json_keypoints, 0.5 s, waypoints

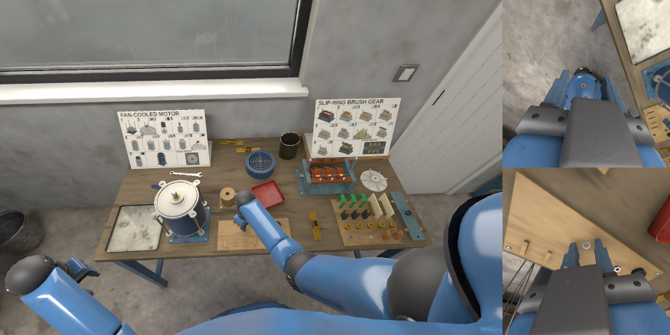R 481 -78 29, -1 0 -100, 57 -82 0, 30. L 333 443 224, 13 12 -98, 67 -75 0, 58. Base. Head -13 53. Camera 103 -16 953, 59 -13 -80, -22 -98 0
{"right": {"points": [481.5, -78.2, 149.2, 466.7, -57.6, 29.4, 494.9, -98.5, 29.1]}, "left": {"points": [317.5, 428.3, 341.9, 358.5, 413.6, 223.6, 306.9, 471.4, 223.9]}, "base": [0.0, 0.0, 0.000], "head": [-0.220, 0.921]}

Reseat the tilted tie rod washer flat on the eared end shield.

{"right": {"points": [480.9, -77.7, 137.6, 467.1, -57.3, 17.6, 495.3, -98.2, 17.7]}, "left": {"points": [317.4, 428.2, 342.0, 358.4, 413.5, 223.7, 306.8, 471.3, 224.0]}, "base": [0.1, -0.1, 0.000], "head": [-0.218, 0.920]}
